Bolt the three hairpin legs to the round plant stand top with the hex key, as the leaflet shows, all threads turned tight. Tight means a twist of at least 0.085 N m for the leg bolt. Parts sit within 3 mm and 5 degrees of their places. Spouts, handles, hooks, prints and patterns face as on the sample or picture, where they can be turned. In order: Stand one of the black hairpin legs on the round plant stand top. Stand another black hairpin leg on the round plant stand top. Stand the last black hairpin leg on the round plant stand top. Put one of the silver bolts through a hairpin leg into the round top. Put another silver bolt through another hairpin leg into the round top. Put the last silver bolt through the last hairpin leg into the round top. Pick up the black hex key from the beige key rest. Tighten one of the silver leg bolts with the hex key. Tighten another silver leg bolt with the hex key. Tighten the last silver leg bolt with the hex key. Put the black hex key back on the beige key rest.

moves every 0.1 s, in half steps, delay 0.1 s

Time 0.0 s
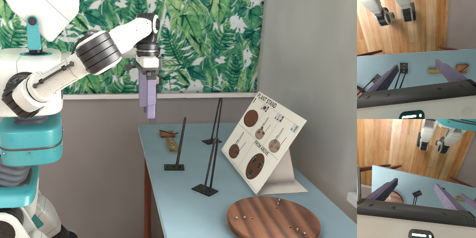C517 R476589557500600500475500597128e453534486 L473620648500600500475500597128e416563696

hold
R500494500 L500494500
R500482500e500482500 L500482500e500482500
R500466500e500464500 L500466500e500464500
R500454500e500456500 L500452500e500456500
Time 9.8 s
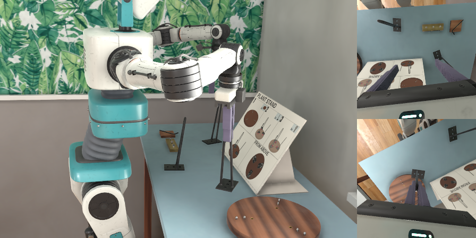C517 R540606546505599512540487591007e501546471 L542602667500600500474500597128e485545715

R507492462500538500500
R507494464500538500500
R507496464500538500500
R507496464500536500500
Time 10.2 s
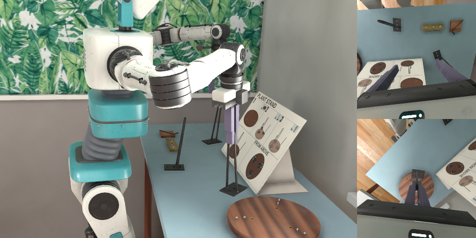C517 R542605536509599510568487572007e495549468 L542602667500600500474500597128e485545715

R507496464500536500500
R507498464500538500500
R507502468500538498500
R505506470500538498500
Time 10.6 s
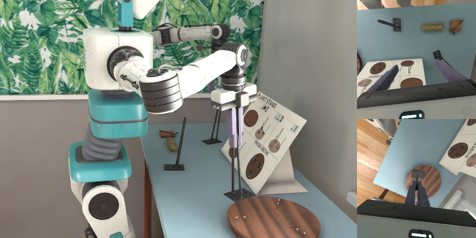C517 R543605529510599507584487553007e491551466 L542602667500600500474500597128e485545715

R503510472500538500500
R504518478500538502500
R504526484500534500500
R502526492500526500500
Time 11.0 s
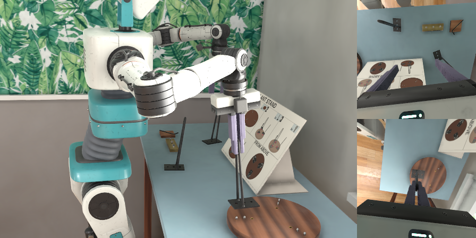C517 R545608523512599503596487523007e487553465 L542602667500600500474500597128e485545715

R500524496500518500500
R500518500
R498512500
hold
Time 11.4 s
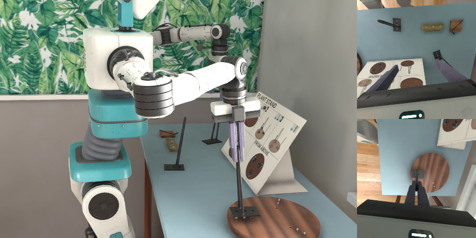C517 R545614522513599502598487512007e487554465 L542602667500600500474500597128e485545715

hold
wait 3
R502504502
R502512504500502498500
R500514502
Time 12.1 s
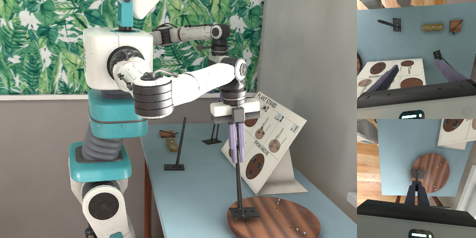C517 R545614522513599502598487513007e486554465 L542602667500600500474500597128e485545715

R498514502
R500514500
R500512500
hold
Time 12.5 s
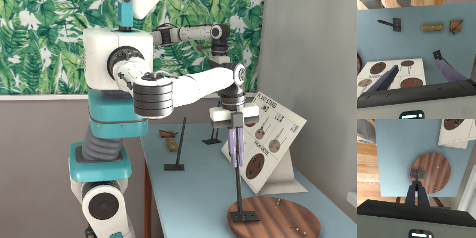C517 R545617522513599501598487512007e486554465 L542602667500600500474500597128e485545715

hold
hold
R500500500500500500517
hold
hold
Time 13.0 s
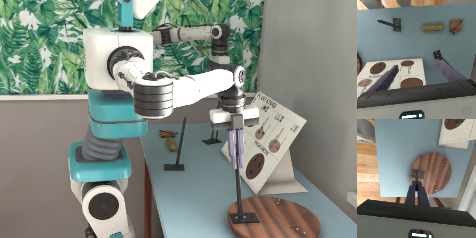C517 R545619522513599501598487512007e486554465 L542602667500600500474500597128e485545715

hold
hold
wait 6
R500502500
hold
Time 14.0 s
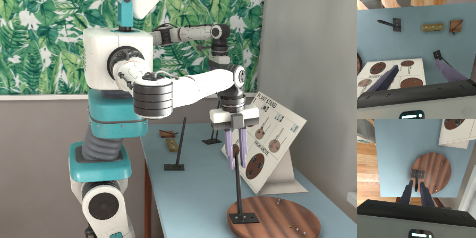C517 R545619522513599501598487512024e486554465 L542602667500600500474500597128e485545715

hold
hold
R496470500500500500520 L500500510500490500460
R492440502 L502498520500478500460
R486424510500500502500 L503498528500468500460
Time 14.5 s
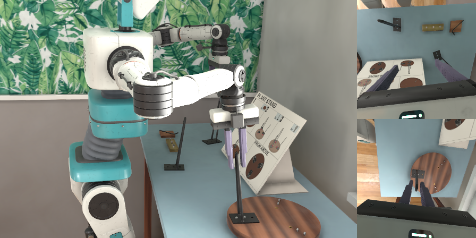C517 R545617522513599501598487512024e486554465 L542602668500600500471500596128e484545715

R482426524498500506500 L503498532500464500500
R477444554498502508500 L503498536500462500500
R472466585500502508500 L503500536500462500500
R468482601500502508500 L503500536500462500500
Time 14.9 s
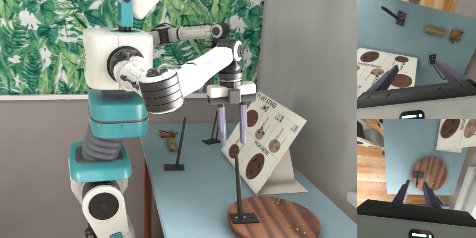C517 R541602529510599501599490511044e493550467 L543601675500600500447500585128e482545717

R468492605500502508500e587450554 L503498534500462500460
R470498605500502506500e585446566 L503498534500462500460
R470498605500502506500e581452572 L503498534500462500460
R470500607502500506500e578458584 L503498534500462500460
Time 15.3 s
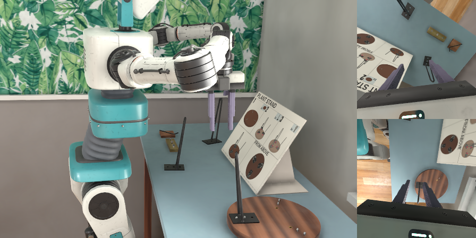C517 R534599551505600499599495510044e512539479 L543601682500600500425500566088e479545719

R470500607502500506500e572462593 L503498534502462500460
R470502607502502506500e564466599 L503498536502460500470
R470502607502502508500 L503498536500460500500
R472502607502502508500 L503498534500462500500
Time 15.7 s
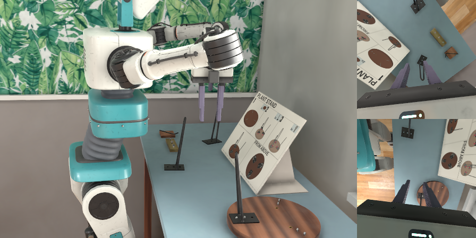C517 R527599574501600499600499509044e528530500 L544601690500600500409500540048e476545721

R472504607502502506500 L503498534500462500500
R472504607502502506500 L503500534500462500500e488494506
R470504607502500506500 L503500534500462500500
R470508607502500506500e510494608 L505498534500462500500
